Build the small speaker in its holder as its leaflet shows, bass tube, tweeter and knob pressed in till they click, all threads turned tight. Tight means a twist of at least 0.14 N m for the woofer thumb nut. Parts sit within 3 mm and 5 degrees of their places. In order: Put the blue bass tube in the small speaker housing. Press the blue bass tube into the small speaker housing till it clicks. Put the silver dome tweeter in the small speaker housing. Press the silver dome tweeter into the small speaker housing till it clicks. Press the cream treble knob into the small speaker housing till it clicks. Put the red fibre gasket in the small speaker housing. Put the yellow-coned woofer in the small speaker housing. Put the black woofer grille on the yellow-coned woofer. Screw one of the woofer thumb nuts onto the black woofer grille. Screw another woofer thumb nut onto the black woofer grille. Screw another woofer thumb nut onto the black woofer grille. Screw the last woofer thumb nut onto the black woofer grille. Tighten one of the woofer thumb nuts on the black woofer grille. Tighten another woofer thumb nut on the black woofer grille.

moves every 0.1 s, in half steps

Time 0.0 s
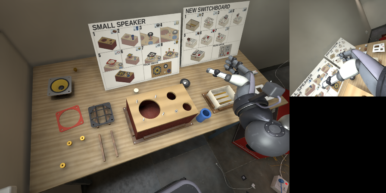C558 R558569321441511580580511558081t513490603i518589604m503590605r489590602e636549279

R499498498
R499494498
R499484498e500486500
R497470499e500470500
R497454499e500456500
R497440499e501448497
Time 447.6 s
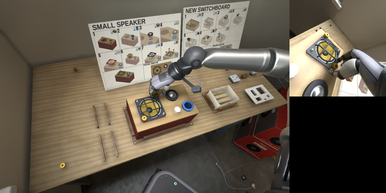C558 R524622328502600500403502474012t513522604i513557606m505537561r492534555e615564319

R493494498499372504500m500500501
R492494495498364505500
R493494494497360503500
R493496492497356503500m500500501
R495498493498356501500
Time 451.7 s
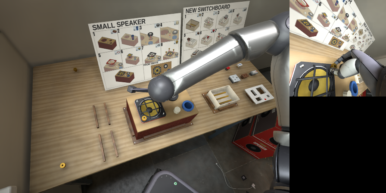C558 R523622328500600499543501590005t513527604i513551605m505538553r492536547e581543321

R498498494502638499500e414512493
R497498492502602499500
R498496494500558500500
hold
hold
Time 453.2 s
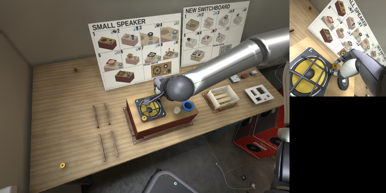C558 R523622328501600499472502596010t513524604i513555605m505538553r492536547e595547322

R498498494503362501500t500499500i500501500m500499504r500499504
R496498495503368501500m500500504r500498505
R496500495503372501500t500498500i500501500m500499505r500498505
R495500498501374502500m500499504e558602479
R495500498501374502500
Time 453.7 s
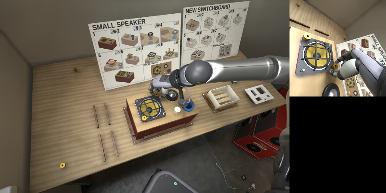C558 R523622328502600499406502535012t513522604i513556605m505536559r492534553e618569318

R497498499501374502500m500500502r500500501
R498496501501376504500m500500502r500500501
R497496503501376504500r500500502e442424523
R496496501499376504500
R493496498499370504500
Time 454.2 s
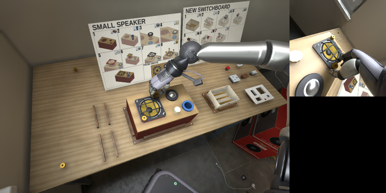C558 R524622329502600501413502450012t513522604i513557605m505536562r492534555e612561321

R492494495497364503500
R492494495497360503500
R493496492497358503500
R495498493497356503500m500500501
R497498492498360501500
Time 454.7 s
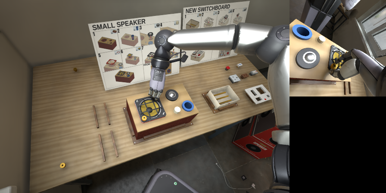C558 R523622328500600501494501400012t513522604i513556605m505536562r492534555e587553324

R498498494498394501500
R499498496497438499500
hold
R501498497500492500500i499502500
R501498497
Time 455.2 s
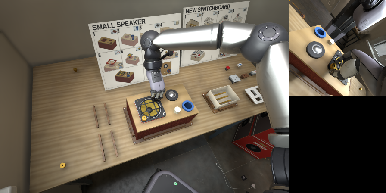C558 R523622328500600499531499405011t513522604i513556605m505536562r492534555e576552324

hold
Rt500504500i500497500
hold
Ri501496500
Rt500499500i500499500
Rt500505499i501496499m500500499r500500499
Rt501511497i502490497m500500497r500500497
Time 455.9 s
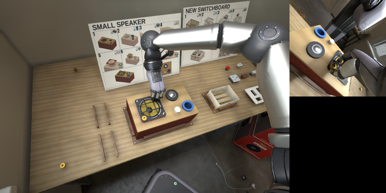C558 R523622328500600500531500405007t513525604i513552605m506536562r492534555e576552324

Rt501516495i502486495
Rm500500497
R501498497500516500500t501515495i502486495m500500497r500500498
R501498497502558499500r500500498
R501498497502598499500m500500497r500500498
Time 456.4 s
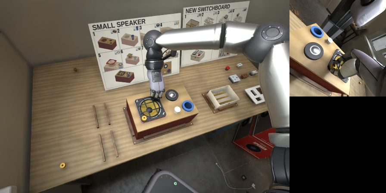C558 R523622328500600500514500401005t512526604i514551605m506536557r492534551e578552324

R501498497500626500500t502515495r500500498
R501498497498638501500e626520496
R502498499498642501500t504515495m500500498r500501498
R502498499500642500500
R501498497501636502500
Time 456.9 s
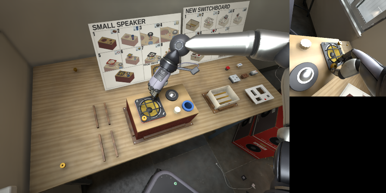C558 R523622329502600501427502432004t511528603i514552605m506536554r492535548e602555323

R501500496499630503500t505513496m500501498r500501499
R498500494499622504500e588586474
R497500492499616504500
R498498494501616504500t505512496i502483493r500501499
R497498497501620502500
